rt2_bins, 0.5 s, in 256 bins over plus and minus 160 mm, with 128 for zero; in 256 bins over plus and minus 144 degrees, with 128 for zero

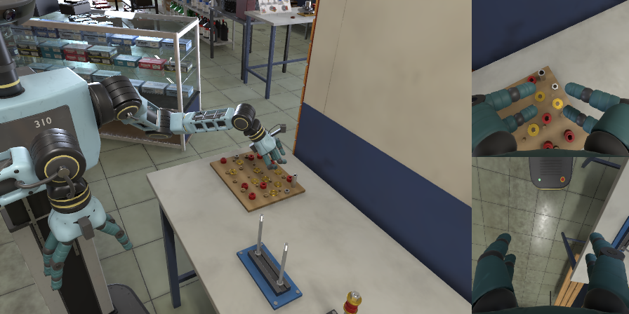R 412 -8 292, 0 0 -100, 0 100 0, 112, tips 19 -66 131, 19 66 131, -19 66 131, -19 -66 131. L 302 673 133, 43 46 -78, 73 -69 0, 35, tips 19 25 110, 19 -25 110, -19 -25 110, -19 25 110. Base. Camera 883 -94 802, -60 57 -57, 67 74 3

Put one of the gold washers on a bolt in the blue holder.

0 128 128 128 128 128 128 0 128 128 128 128 128 128 128 128 128 128 128 128 137 122 85 128 128 128 177 128 128 128 128 128 128 128 128 128 128 128 128 128 128 128
